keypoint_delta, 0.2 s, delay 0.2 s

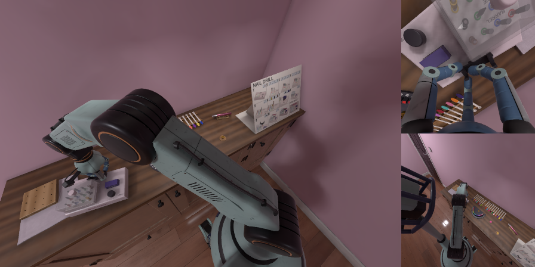R -440 576 229, -14 99 -4, -73 -7 68, 19, tips 0 -21 146, 8 4 141, -20 11 147. Base. Head -31 52. Camera 645, 0 78 62, 100 0 0

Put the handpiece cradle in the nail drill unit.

R497503499489499510511502489t500508496i499501500m509489495
